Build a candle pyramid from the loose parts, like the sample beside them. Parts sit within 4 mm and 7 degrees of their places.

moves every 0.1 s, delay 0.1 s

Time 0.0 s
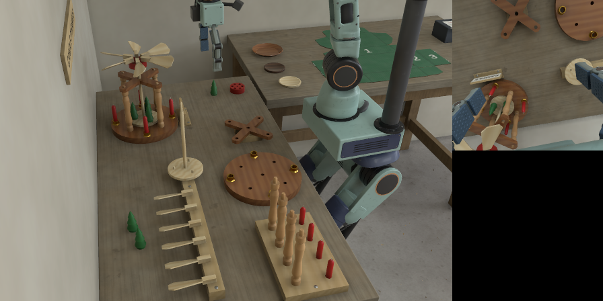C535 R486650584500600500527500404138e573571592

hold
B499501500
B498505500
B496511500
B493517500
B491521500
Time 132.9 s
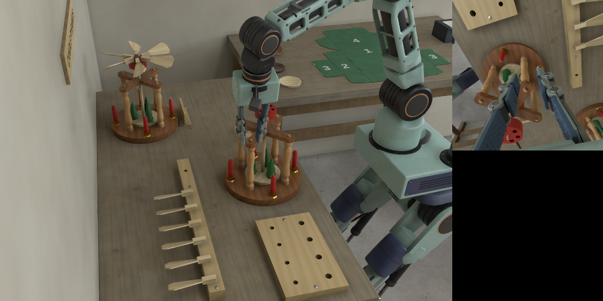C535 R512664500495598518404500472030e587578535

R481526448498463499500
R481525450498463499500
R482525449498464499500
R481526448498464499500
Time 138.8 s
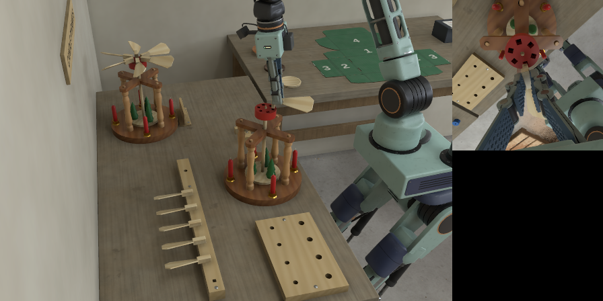C535 R531650531514599496529500596011e593583585

R499501501
R499502501
R499504501
R500505501
R500506500
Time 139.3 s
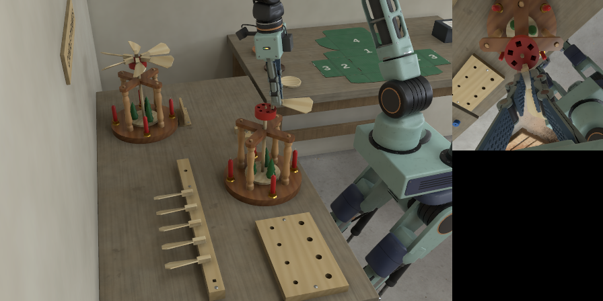C535 R531651531514599496529500596011e592583586

R500506500
R500505500
R500505500
R500506500
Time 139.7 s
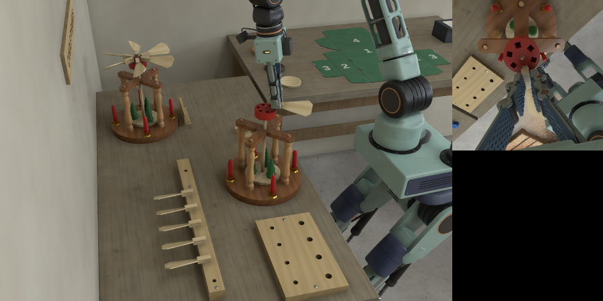C535 R531653531514599496529500596011e592583586

R500506500500499500510
R500504500500499500509
hold
hold
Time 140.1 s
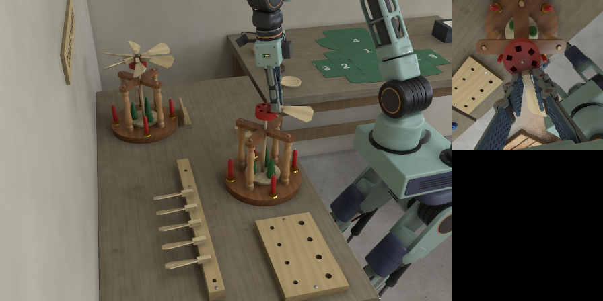C535 R531656532514599496528500596020e592584587

hold
hold
hold
R498490500500501500500
R495481498500503500500
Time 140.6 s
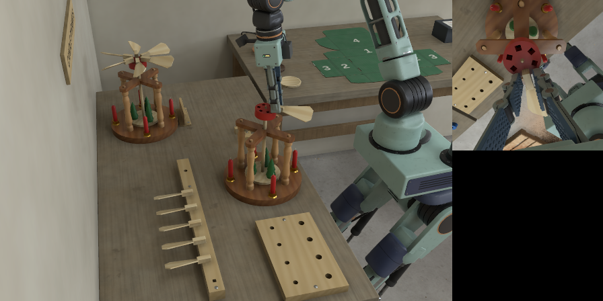C535 R530654532514599496529500596020e592584586

R490483488500508500500
R484492476500515500510
R478504462501523500500
R476514454501530501500
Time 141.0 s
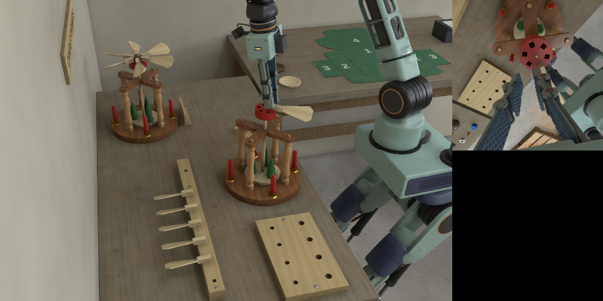C535 R525650524513599494545500590023e589582581

R475519452501534501500
R476519454500536501500
R476519456500536502500
R477518458500537502500
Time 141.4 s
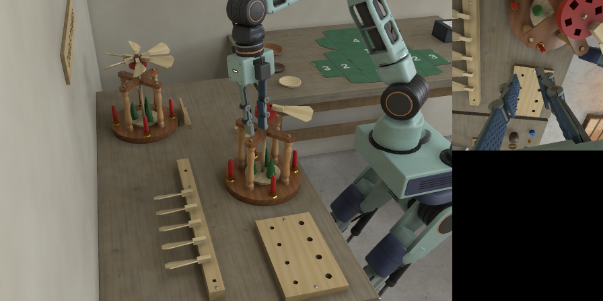C535 R514658502508599490586498551030e576584565

R478518459500537502500
R479517461500536502500
R479517461500536501500
R479517461500537501500
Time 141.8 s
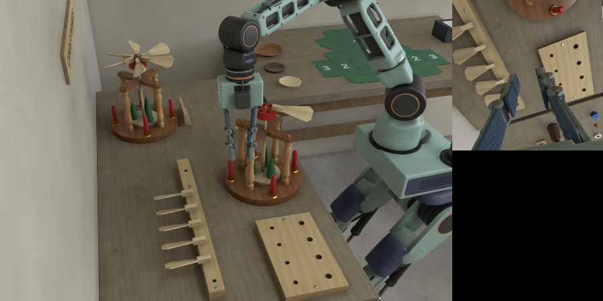C535 R506665486501599488600499506030e570586556

R478517460500537501500e481515468
R478517460500536501500e481518466
R478519460501536501500e483520462
R479522460501537501500
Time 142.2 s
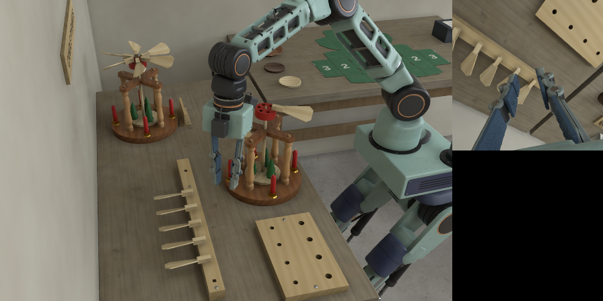C535 R496672469495599490588499453030e561593541

R480529461500537501500
R481537464500536501500
R484545471500534501500
R488550479500530501500
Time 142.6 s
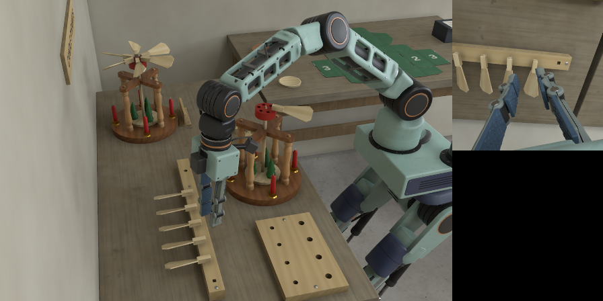C535 R488685453491600495550500414030e555605522

R493542490500522501500
R497531496499514501500
R499516499499507501500
hold
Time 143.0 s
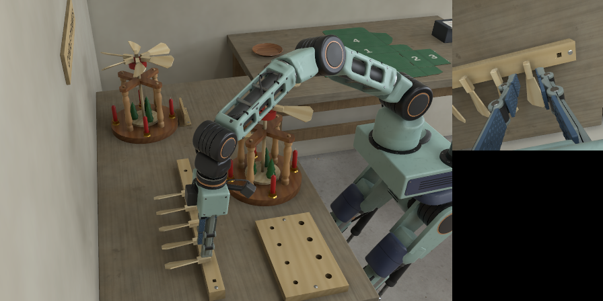C535 R486702448490599498523500403030e552614513

hold
R499509500
R499517499500501500500
R499520499
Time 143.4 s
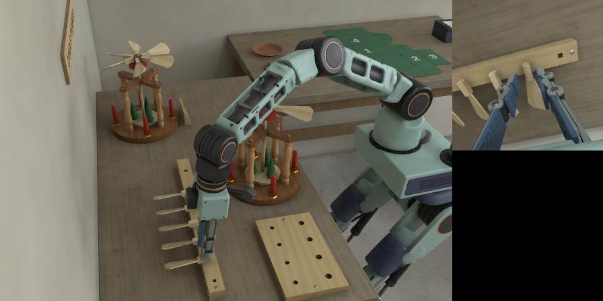C535 R486704448490599498522500403030e551615513

R498515499
R499509500
hold
hold
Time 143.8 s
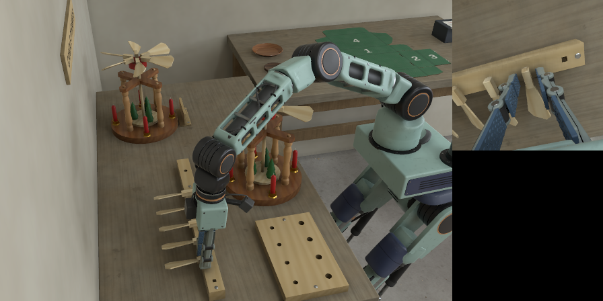C535 R485710448490599498522500402030e550618512

R500500499499500500470
R500500499
hold
hold
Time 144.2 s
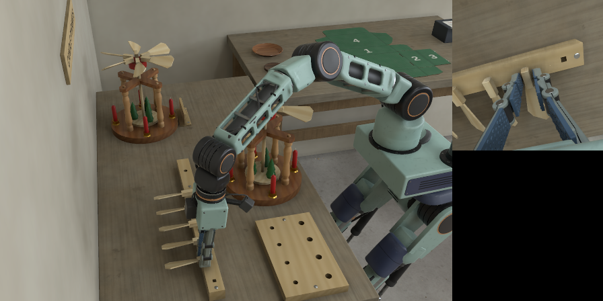C535 R485710448490599497522499402012e550618512

hold
hold
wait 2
R500490500
R500478500
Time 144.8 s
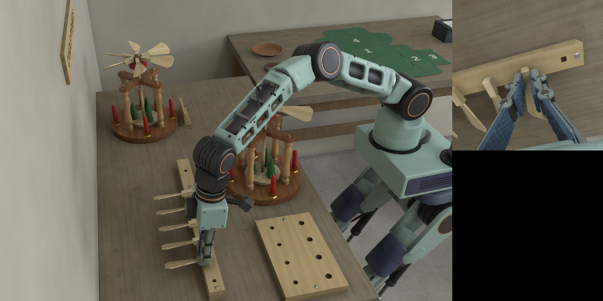C535 R485709448490599497522500402011e550617512

R500465500e504492504
R500458501500502500500e505490504
R502448505500512500500
R505443510500522500500
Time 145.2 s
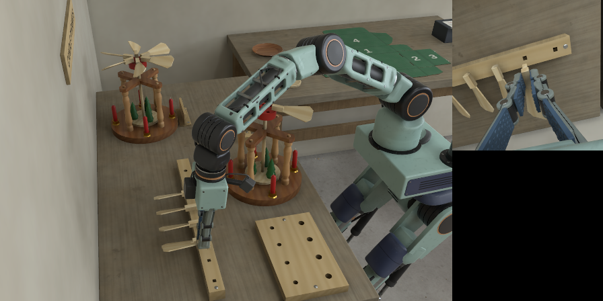C535 R485693448489599497518499402011e552614514

R510444520500529500500
R515449530500533500500
R519460539501534500500
R521470544501536500500
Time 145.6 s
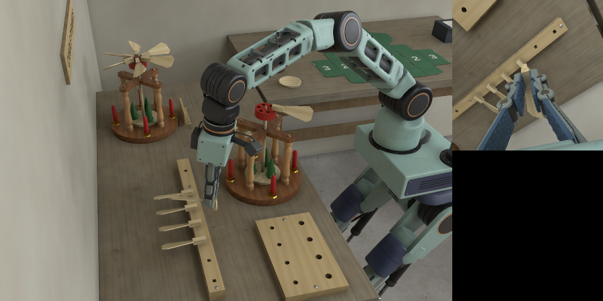C535 R490670458488599502474499403011e560601517

R522477546500536499500
R522481545500536499500
R522483545501536499500
R522483544501536499500
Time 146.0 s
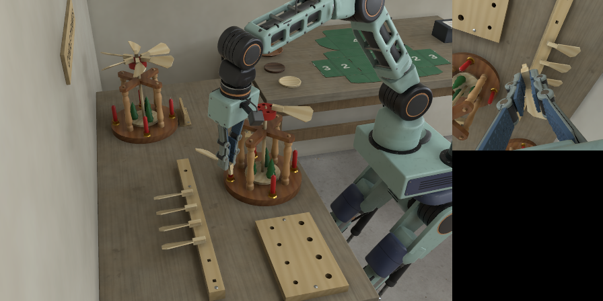C535 R500660478491599507427498432011e573587527

R521483543501536500500
R522482544501537500500
R522482544501536499500
R522482545501536499500
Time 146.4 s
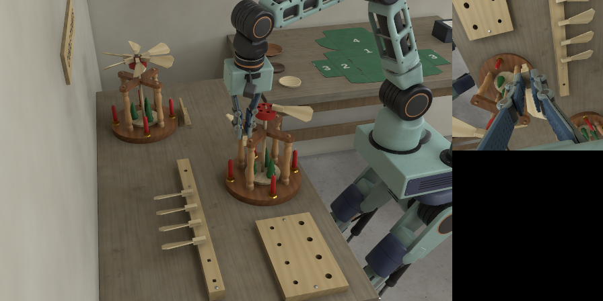C535 R509652497496599511402498479011e585578534

R522482547501536499500
R524481547501535499500
R525482550501535499500
R526485552500534499500
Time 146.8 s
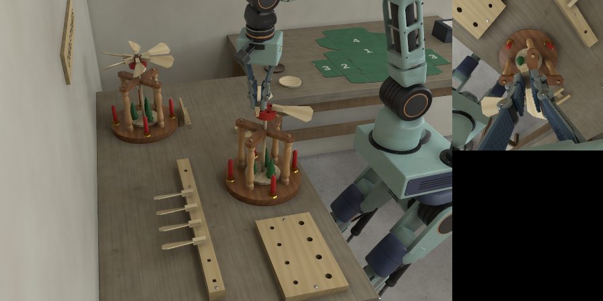C535 R519644518503599512406499533011e597573541

R523496547500529499500
R519508539501523499500
R511519524502516499500
R505522511501510500500
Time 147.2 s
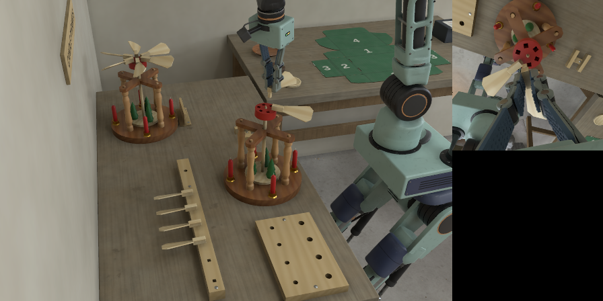C535 R529646538509599509428500570011e609571546

R500514502501505500500
R500505500
hold
hold
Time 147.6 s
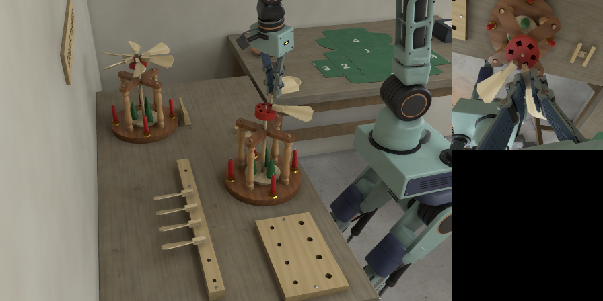C535 R529650538509599510432499573011e609571546

hold
R500502500
R500504501500499500500
R501506501
R501506501
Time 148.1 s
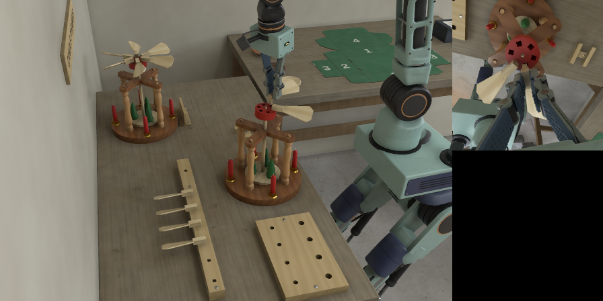C535 R529651538509599510431499572011e609571546

R500505501
R499505500
R500506500
R500506500
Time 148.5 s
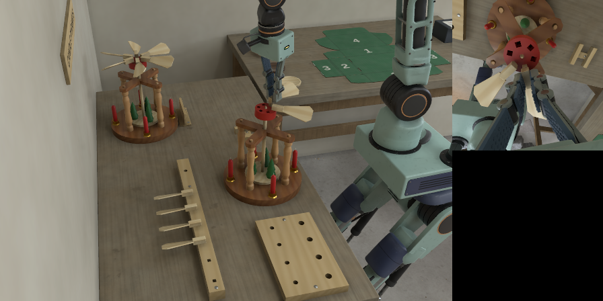C535 R529653539509599510431499572011e609571546

R500505500
R500505500
R500505500500500500510
R500503500500500500509
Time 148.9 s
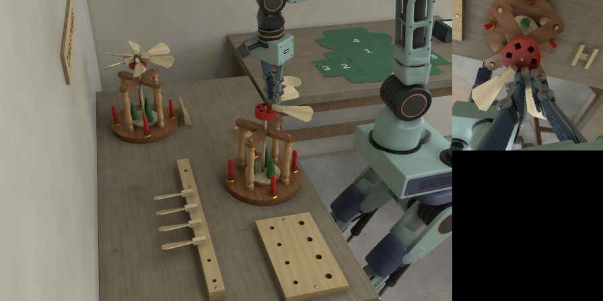C535 R529655539509599510431499572011e608571546

R500500500
hold
hold
hold
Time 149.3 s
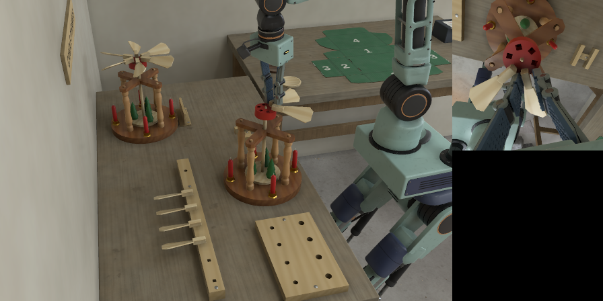C535 R529656539509599510431499572020e608571546

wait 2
R499490499500499500500
R497481496500497500500
R491483486501492500500
R485492475501485499510
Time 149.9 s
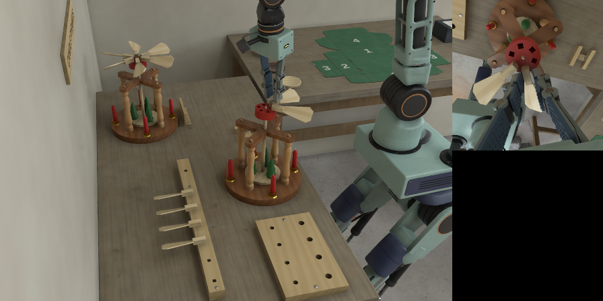C535 R528651537509599510428499570020e608571546

R478505464502475498500
R475515459503469498500
R474519457503466499500
R476519460503465499500
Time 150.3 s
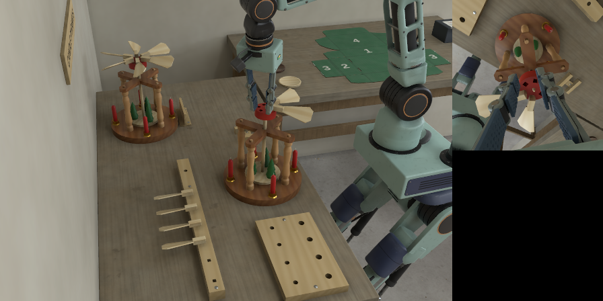C535 R519654521506598517407499537030e598573542

R478518463503465500500
R478518463502465500500
R479516464502465501500
R480516466502465501500
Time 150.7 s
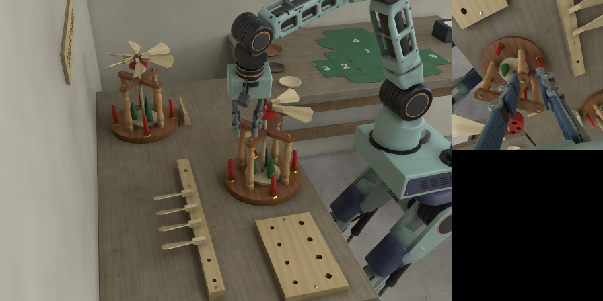C535 R509662505497597522401500485030e587578535

R480516466503465502500
R479516466502465502500
R479516465502465502500
R479517466502465503500
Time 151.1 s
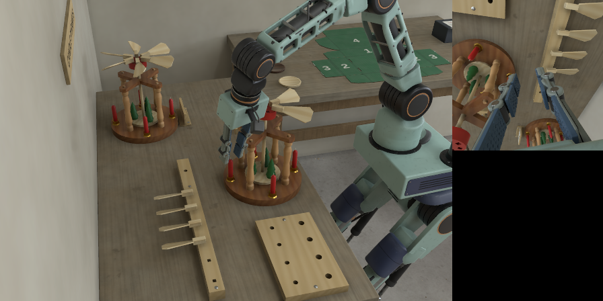C535 R500668490483596521423501436030e580582529

R479519465501465503500
R479521465501465503500e484510497
R480528468501465503500
R482535471500465503500
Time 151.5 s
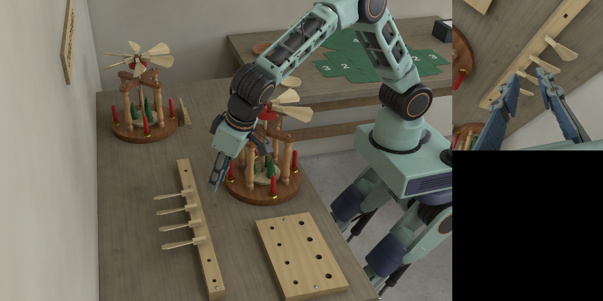C535 R491677474471595511466501406030e574587525

R486543476500467503500
R489547483499470503500
R494541490499477503500
R497528497499485502500
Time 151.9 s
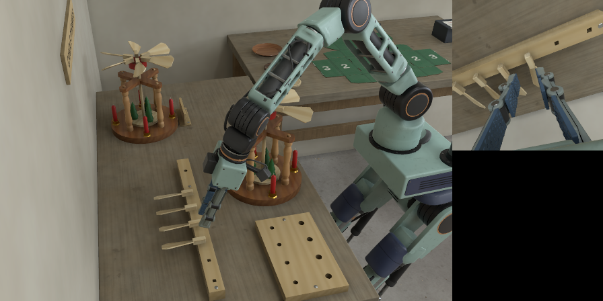C535 R486696465465594496513501401030e565593525

R500515500
R500505502499498500500
hold
hold
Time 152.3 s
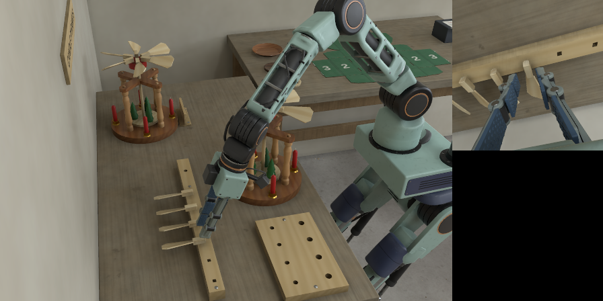C535 R486701464465593492523500403030e563594526

R498509499
R495517498
R494519498
R495515499
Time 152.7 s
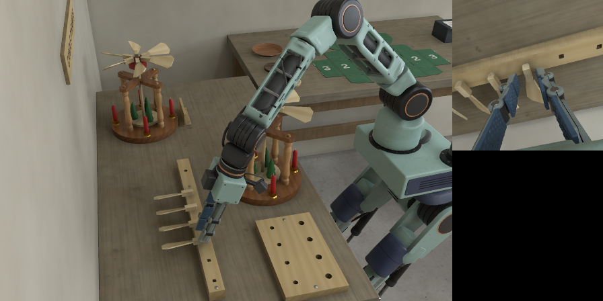C535 R484706463465593492523500403030e561596525

R497509500
hold
R500500500
R500500500499500500470
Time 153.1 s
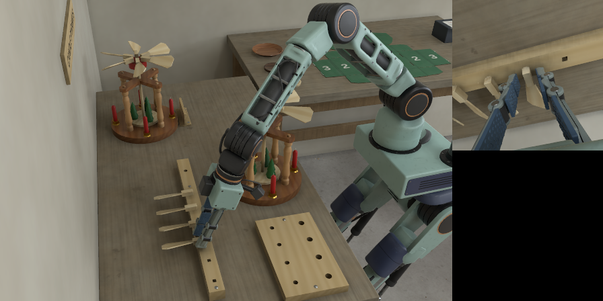C535 R483709463465593492523500403030e559599524

hold
hold
hold
hold
